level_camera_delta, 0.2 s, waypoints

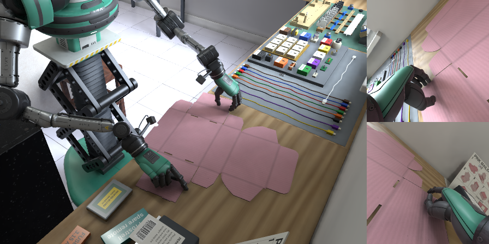R -37 783 581, 20 97 -16, 79 -26 -56, 0, tips 33 78 94, 29 112 121, 5 41 64, -10 37 59, -22 38 54. L 181 757 949, -3 99 15, -90 -9 42, 36, tips 15 -21 124, 21 -73 125, 4 -72 126, -12 -73 122, -28 -75 109. Base. Camera 1535, 1 67 75, 100 -2 0

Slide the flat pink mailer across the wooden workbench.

R469501512503500503500t500499500i500497501m500500500r500500500l500500500 L495501501500508501499t500500500i500501501m500500500r500500500l500500500 B500500500
